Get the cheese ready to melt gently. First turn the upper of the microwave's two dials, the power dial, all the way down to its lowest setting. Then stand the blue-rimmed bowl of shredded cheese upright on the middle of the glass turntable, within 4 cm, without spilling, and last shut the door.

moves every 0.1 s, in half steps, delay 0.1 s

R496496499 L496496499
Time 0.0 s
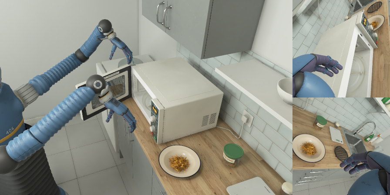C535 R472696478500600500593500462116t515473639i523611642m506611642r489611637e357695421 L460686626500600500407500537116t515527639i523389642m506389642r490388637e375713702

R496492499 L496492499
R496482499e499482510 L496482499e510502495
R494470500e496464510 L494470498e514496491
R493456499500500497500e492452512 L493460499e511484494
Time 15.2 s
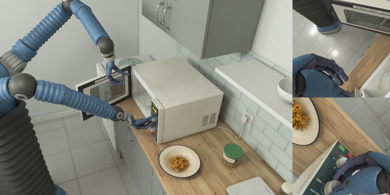C535 R513735534592500539497600507029t514519645i524563642m506563643r490558637e370641477 L471683566572567519565426517046t514489644i523429642m506428642r490427637e383603654

R499498501485502492500e512618375
R500494497485504490500t499527500i498488496 L500498497
R500496494488502489500e506564457
R499496501487500494500e504532493
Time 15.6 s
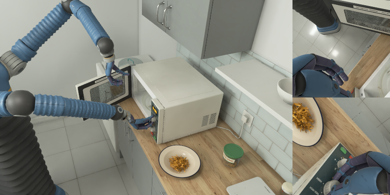C535 R513736534592501538500600499029t516518645i523562642m506562642r490558637e371654460 L471683566572567519565426517046t514489644i523429642m506428642r490427637e384603654

R499498504488500495500t504523500i499486495m500491496 L495494503
R497498503488500495500
R499498501488500495500e506520511
R500498500488500495500t504523500i497486495
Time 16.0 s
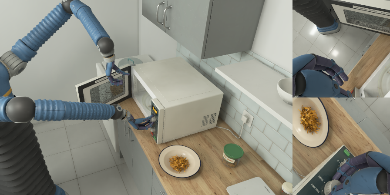C535 R512735534593500538504599489029t515519645i524563642m506564643r490558637e371658457 L471683566572567519565426517046t514489644i523429642m506428642r490427637e383603654

R500498500474500490500e508534509
R499498501443498476500e512562508
R500498500427500470500t505523499e512582508
R500498500436500473500e511574512
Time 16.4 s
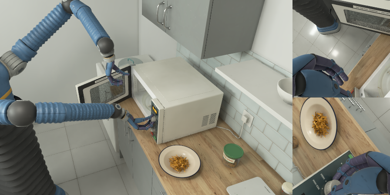C535 R512736534592501539513594467029t516519645i523563642m506563642r490558637e371664456 L471683566572567519565426517046t514489644i523429642m506428642r490427637e383603654

R500496500458502481500e505558510
hold
hold
R500494497499500499500
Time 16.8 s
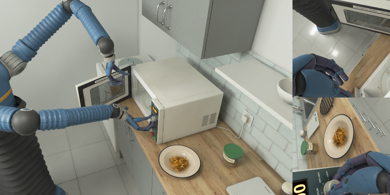C535 R512736535592500538525576440029t519519645i523563642m506562642r490558637e372674456 L472683566572567519565426517046t514489644i523429642m506428642r490427637e383603654

hold
Rt500519500i499488496m500494497
R498496496t500507501i500495499m500498499 L498498496
R496496496t500499500i500501500m500501500e501524501 L500500494e517520502
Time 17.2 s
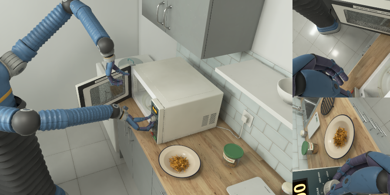C535 R512736535592500538525575439029t519518645i523563643m505563642r490558637e372674455 L472683566572567519565426517046t514489644i523429642m506428642r490427637e383603654

R494496495r500501500e500532494 L499502492e523528504
R488496492t500499500i499501500m500501500r500502500e498532490 L502502489e523528501
R468496488i500501500e492530469 L503504484500502497500e522526496
R446492476501498501500t500498500i500503500m500502500r500503500e485518447 L503508481e525528493
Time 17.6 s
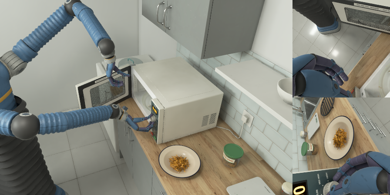C535 R511736533592501538525575439033t519517645i522564643m505564643r490559637e372677453 L473684564572567519565426517046t514489644i523429642m506428642r490427637e386606654

R439470448503496508500t499494500i500507500m500507500r500509500e472496419 L507512471e535536485
R443444426505492515500t497494499m500507499r500512500e462462405 L512518462501502499500e544544478
R452428407507488522500r500510500e453430402 L518528449501504499500e553556467
R458416399507484528500i501502500e446412410 L523536441500504497500e559568464
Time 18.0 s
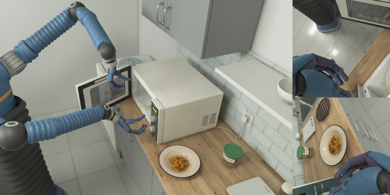C535 R499729522591507541521579442045t517511644i522571643m505571642r490570638e365675435 L475688558573566518564425515046t514489644i523429642m506428642r490427637e392612652

R462414395507484528500t499500500e441412416 L528544432500504497500e565580454
R464416393507484528500t499500500e440422423 L534548423500504494500e559566437
R464420390509486526500e439440427 L537554416500504494500e550542416
R463422385507486525500e439460430 L537556410500506494500e544530405
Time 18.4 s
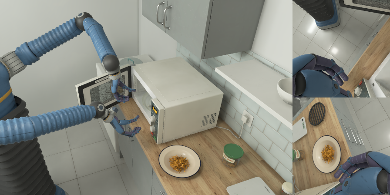C535 R492714500583522551510585448046t516511644i523572643m505572642r490573638e353656416 L483698542575564517563423514046t514489644i523429642m506428642r490427637e404626642

R463426382506486524500e442480433 L537560407500506494500e539532401
R464432380507488522500e445496438 L537564410500506494500e538540400
R466436382507488519500e450506445 L536568414501506496500e534544402
R466436382507488519500 L538570418501506496500e531550405
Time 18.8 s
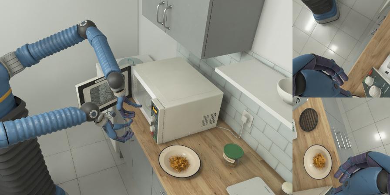C535 R484700476574532559499588453046t515511644i523572643m505572642r490573638e339650400 L491713523577562514561422511046t514489644i523429642m506428642r490427637e412631623

R465438383504488520500 L536574423500506494500e528554405
R465442383504490520500 L535578427500506494500e524562409
R468444386505490518500 L531584434500506494500e522568412
R469446390505490518500 L532588440500506494500e518572417
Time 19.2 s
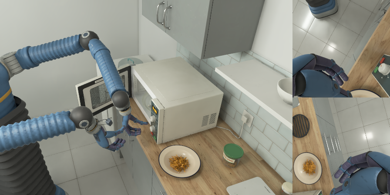C535 R476689451564540566490589456046t515511644i523572643m505572642r490573638e328649390 L500729506579560512559420508046t514489644i523429642m506428642r490427637e417641604

R473454410504492514500 L531590444500506494500e514572418
R480466435502494510500 L528594450501506496500e509576420
R488480465500498506500 L527592457501506496500e507580423
R495490490500500503500 L526586459498506496500e503580430
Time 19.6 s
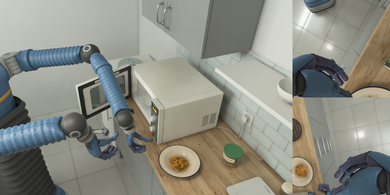C535 R471681433556543570484589458046t515511644i523572643m505572642r490573638e323649387 L506750494581557509557418506046t514489644i523429642m506428642r490427637e420655588

L521568468e499568441
L516546479500502497500
L508522491500502497500
L501506499
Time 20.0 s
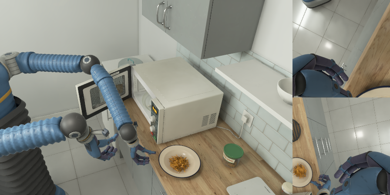C535 R471681433556544570484589458046t515511644i523572643m505572642r490573638e323649387 L511763487582556508556417505046t514489644i523429642m506428642r490427637e420667577

hold
hold
L497496503
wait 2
R500498506 L500496506
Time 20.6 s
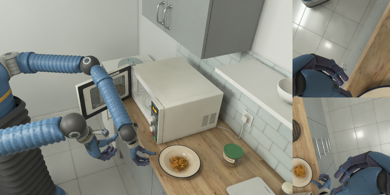C535 R471681432556544570484589458046t515511644i523572643m505572642r490573638e323649386 L511764487583556507556417505046t514489644i523429642m506428642r490427637e420668577

R501498508
L500496506
hold
hold
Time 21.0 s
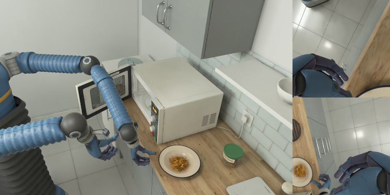C535 R471681433556544570484589458046t515511644i523572643m505572642r490573638e323649387 L511764488583556507556417505046t514489644i523429642m506428642r490427637e420668577

hold
L513512503t500497500i500504500m500503500r500503500
L530526505t500495500i500506500m500505500r500505500
L540530506t500495500i500506500r500505500
Re510508506 L542522507t500495500i500504500m500505500r500505500e495568472
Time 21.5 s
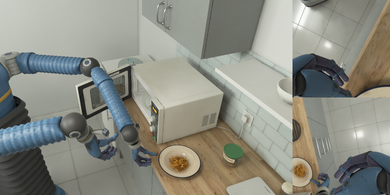C535 R471681433556544570484589458046t515511644i523572643m505572642r490573638e323649387 L514767488583556507556417505040t515486644i523432642m506431642r490430637e420672575

L539514508t500494501i499504499m500501500r500504500
L533508508t501480500i498511496m500505498
L530502505t500499500i500501500m501500500
L527502505t500505499i501497501m500501500
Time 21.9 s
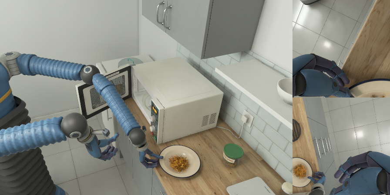C535 R472681433556544570484589458046t515511644i523572643m505572642r490573638e323649387 L523771488582556507556417505024t515476645i522439641m506435642r490435637e419681572

L517498505i501494502m500500501
hold
hold
Lt500501500
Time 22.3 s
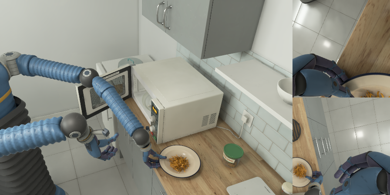C535 R471681433556544570484589458046t515511644i523572643m505572642r490573638e323649387 L527772489583556507556417505029t515480644i523436642m506436642r490435637e419684569

hold
Lt500496500i500503500m500503500r500503500
Lt500495500i500505500m500504500r500505500
Lt500495500m500505500r500505500
L497498503t500495500i500505500m500505500r500505500
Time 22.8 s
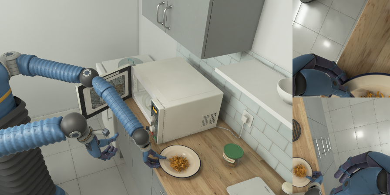C535 R471681433556544570484589458046t515511644i523572643m505572642r490573638e323649387 L527772489583556507556417505021t515476644i523441642m506440642r490440637e419684569

Lt500495500i500505500m500505500r500505500
L497498503t500495500i500505500m500505500r500505500
L497498503t500496499i500505500m500505500r500505500
L497500503t500496499i500505500m500505500r500505500
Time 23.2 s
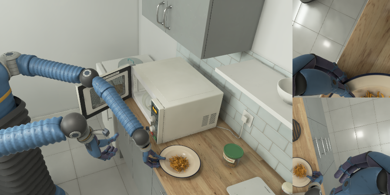C535 R471681433556544570484589458046t515511644i523572643m505572642r490573638e323649387 L527772489583556507556417505011t515471644i523446642m506446642r490445637e419684569

Lt500496499i500505500m500505500r500505500
Lt500495499i500505500m500505500r499500500
L499496504t500490500i499505498m500503499r500502499
L499498504t503465494i496517491m499509495r500506497
Lt506442482i494527483m499515490r501508496
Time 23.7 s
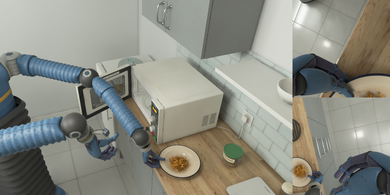C535 R471681433556544570484589458046t515511644i523572643m505572642r490573638e323649387 L527773489583556507556417505001t515466644i523450643m506449643r489448638e419685569

Lt508435475i493530480m499517489r501509496
Lt508436474i493531480m500518489
Lm500519489
hold
Lt510436473
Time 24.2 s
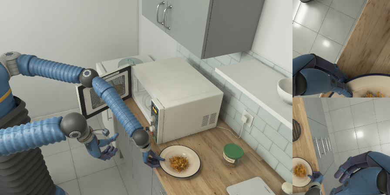C535 R471681433556544570484589458046t515511644i523572643m505572642r490573638e324649387 L527773489583555507555417505000t513463644i523451642m509450642r490449637e419685569

L499494501500500497500
L496484502501500490500
L493472502503500484500
L487458502507500480500e502488504
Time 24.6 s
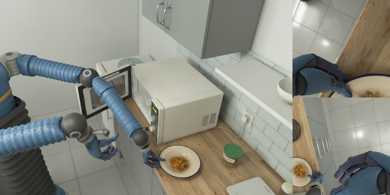C535 R472681433556544570484589458046t515511644i523572643m505572642r490573638e323649387 L527772489584553507553415504000t512463644i523451642m504450642r490449637e419684569

L485454502510502480500e503494503
L486456504509502481500e500492503
Re512512508 L490470502506500487500t512437475i493532479e498504493
L494482500
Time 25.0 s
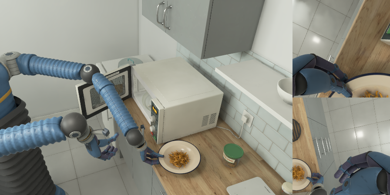C535 R471681433556544570484589458046t515511644i523572643m505572642r490573638e323649387 L525764489591541510542409498000t513462644i523450642m504449642r490449637e420679573

L499490501501500496500
Li492537477m501521488
L497494503500500494500
hold
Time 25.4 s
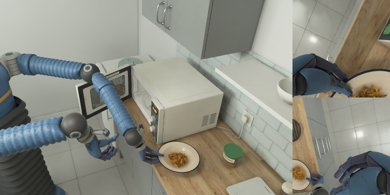C535 R472681433556544570484589458046t515511644i523572643m505572642r490573638e323649387 L525763489591541510541409497000t515460645i523447643m505448643r490449637e420678573

L497494503500500494500
hold
hold
L475490492500496494500
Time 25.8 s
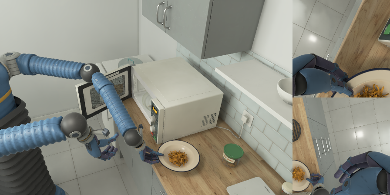C535 R471681433556544570484589458046t515511644i523572643m505572642r490573638e323649387 L525763489591539510540408497000t517460645i524448643m511448643r490449637e420678573

L451484480501492493500m494522487
L427480468504490493500
L417480464507486493500
L409480464505486494500e493508472
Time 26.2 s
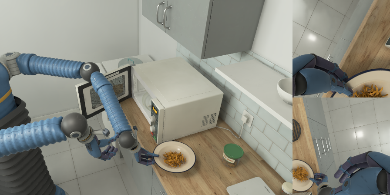C535 R471681433556544570484589458046t515511644i523572643m505572642r490573638e323649387 L514760484591537516538408497000t515460645i524447643m504448643r490449637e419674570

L406478473502484494500e496508478
L404480482502484494500e494498479
L401480488501486496500e495488482
L399480499500486497500i491538475r500507497e498488490
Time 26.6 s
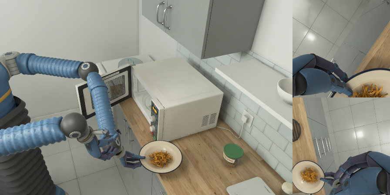C535 R471681433556544570484589458046t515511644i523572643m505572642r490573638e323649387 L497757479590535526537407499000t515460645i524447643m503448643r490450637e419673569

L402476514500484497500e500484500
L410482532500482497500e502486513
L418486547500482497500e504486520
R499496504 L427486558500482497500e506488527
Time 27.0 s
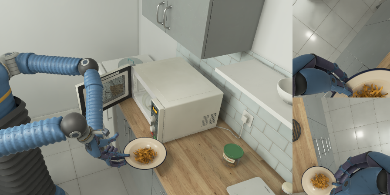C535 R471681433556544570484589458046t515511644i523572643m505572642r490573638e323649387 L476754481587535535536407503000t515460645i524447643m503448643r489450637e419668571

L433488566501482496500e506492532
L441488573501482496500e507492541
L447486578501484499500e506488548
L453486586501486499500e506490556
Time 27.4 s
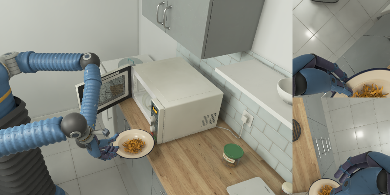C535 R471681433556544570484589458046t515511644i523572643m505572642r490573638e324649387 L462752494582534545535407507000t515459645i524447643m503448643r489450637e420664581

L460488593501488499500t508440473r501506498e505492566
L466486598501490499500e503486572
L471486602e500488578
L475486606501496496500e498492587
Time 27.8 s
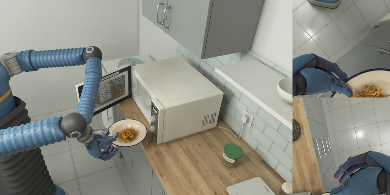C535 R471681433556544570484589458046t515511644i523572643m505572642r490573638e324649387 L453751513578535551535407510000t514460644i523447643m503449643r490449637e421660597

L481486609e494490591
L487486608e490488590
L490486608e486490594
L495486608e482494596
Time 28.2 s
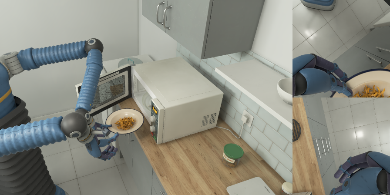C535 R471681433556544570484589458046t515511644i523572643m505572642r490573638e323649387 L449749535578535552535407511000t514460644i523447643m503449643r490449638e420657618

L502486606503500497500e478496598
L513490603e476500591
L524488599503502497500e471498590
L537490594e471500581
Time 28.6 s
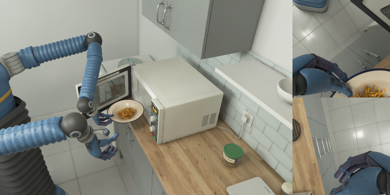C535 R471681434556544570484589458046t515511644i523572643m505572642r490573638e324649387 L450747558578535552535407511000t514460644i523447643m503448643r490449638e415656641

L548492588e472506571
L558492576e476508557
L566494567e482526548
L573492559e484538545
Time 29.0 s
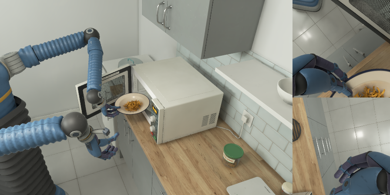C535 R472681434556544570483589458046t515511644i523572643m505572642r490573638e324649387 L461747577578535551535407510000t514460644i523447643m503448643r490449638e408656658

L574496555503502497500
L575496551t508440474i492539475m502522486
L574496547501502496500
L571496544
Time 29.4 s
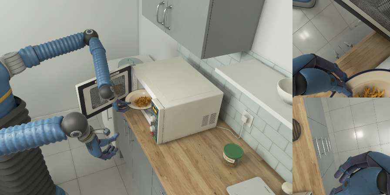C535 R472681434556544570483589457046t515511644i523572643m505572642r490573638e324649387 L477747589578535551536407510000t514460644i523447643m503448643r490449638e404662667

L568496541
L566498534e508504488
L564498530501500499500e512500481
L561498527
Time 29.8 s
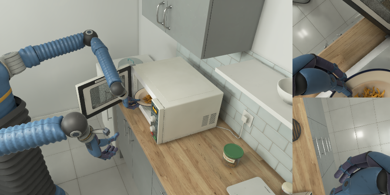C535 R472681434556544570483589458046t515511644i523572643m505572642r490573638e324649387 L493748598579536551536407510000t514460644i523447643m504449642r490450638e403663669

L560500526
L554500524500502497500
L548502521499502499500
L535504515497500503500
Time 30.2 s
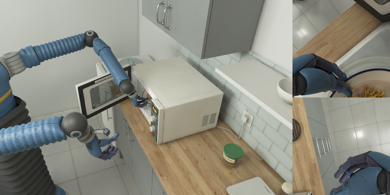C535 R472681434556544570483589458046t515511644i523572643m505572642r490573638e324649387 L506749604578537550537408511000t514460644i523447643m504449642r490449638e405664666

L520504507495498506500
L509502502495498506500
L504504501496500507500
L504504501496500507500
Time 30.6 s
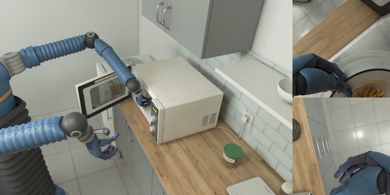C535 R472681434556544570483589458046t515511644i523572643m505572642r490573638e323649387 L512752607575544549542411515000t514460644i523447643m504449642r490450638e406666665

L503504500496500507500
L500500500
hold
hold
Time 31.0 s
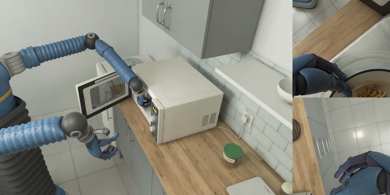C535 R472681434556544570483589458046t515511644i523572643m505572642r490573638e323649387 L513754607572550548548414517000t514460644i523447643m504449642r490449638e406667664

hold
hold
hold
L499494499500498500500t504468492i496521489m501512494r500503499
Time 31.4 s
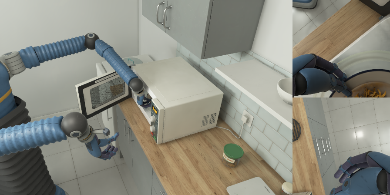C535 R472681434556544570483589458046t515511644i523572643m505572642r490573638e324649387 L513754607572550548548414517000t514460644i523447643m504449642r490449638e406667664

Lt500499500i500501500m500501500r500501500
L497492500t500501500i501500500m499500500r500499500
Lt500501500i502499500m500500499
Lm500500499r500499499
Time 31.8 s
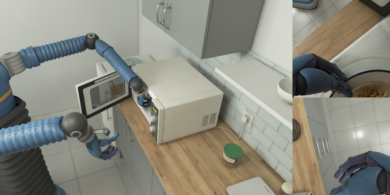C535 R472681434556544570483589458046t515511644i523572643m505572642r490573638e324649387 L513754607571551548549414518002t514463644i522446643m503447643r490448638e407667664

Lt500500501i500500499m500500499
Lt500504501i500496499m500496499r500496499
L497494497t500513501i500492499m501492499r500492499
Lt501513500i500491499m501490499r500491500
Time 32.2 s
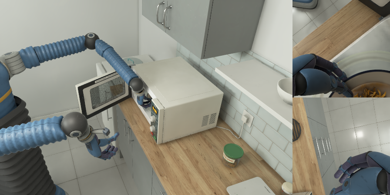C535 R472681434556544570484589458046t515511644i523572643m505572642r490573638e324649387 L513753607572550548548414518007t514465645i523442643m504445642r490445637e406667664

L494496498t501509500i500496500m502490499r500496500
L481500491t501502500i500501500m502492500r500501500
L465500482i500504500m503493500r500502500e504496493
L444496469i501504500m502493501e501490496
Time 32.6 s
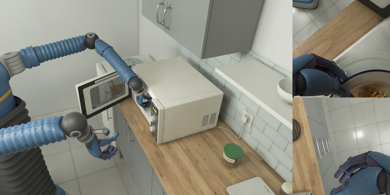C535 R472681434556544570484589458046t515511644i523572643m505572642r490573638e324649387 L511753606571551548548414519022t515476645i522437642m506440640r490440637e406667664

L430488462m501492502
L411476456500502500500m500493503
L404456452500504503500i500501500m499503501
L410428460499508507500m499507500e487472515
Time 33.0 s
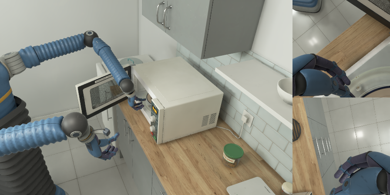C535 R472681434556544570483589458046t515511644i523572643m505572642r490573638e324649387 L496750598572551547548414518024t515476645i523441642m507432642r490440637e404664667

L427400470496516510500m499508500e480464522
L448380483495522514500e475464528
L460372494495526517500e472462529
L453374501496528520500
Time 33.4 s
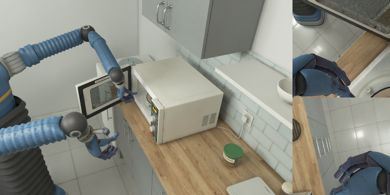C535 R471681434556544570484589458046t515511644i523572643m505572642r490573638e324649387 L483730592573557537557419513020t515476645i523441642m506440643r490440637e399657674

L435380504494528522500
L414396509493528520500
L399412512494528519500e456492549
L389426517495526517500e455494548
